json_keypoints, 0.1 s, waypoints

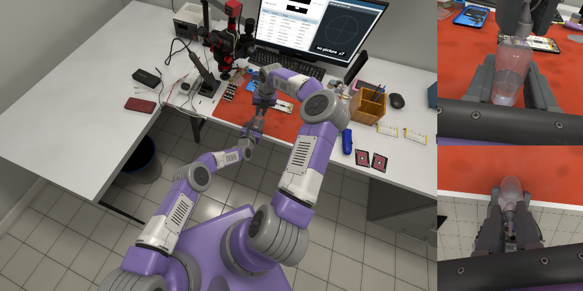R 511 -423 118, 0 0 -100, -46 -89 0, 18. L 510 -423 53, 66 -73 -17, -74 -67 0, 38. Camera 30 -24 885, 45 -18 -88, -37 -93 0
{"right": {"points": [511.2, -423.3, 238.1, 520.1, -406.3, 118.0, 502.4, -440.4, 118.1]}, "left": {"points": [430.9, -335.5, 73.9, 488.2, -442.9, 53.3, 531.5, -404.0, 53.1]}}

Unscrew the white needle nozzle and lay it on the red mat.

{"right": {"points": [514.8, -421.9, 254.9, 520.3, -413.7, 134.9, 509.5, -430.5, 134.9]}, "left": {"points": [431.2, -335.2, 73.8, 473.4, -456.1, 53.1, 546.7, -390.6, 53.4]}}
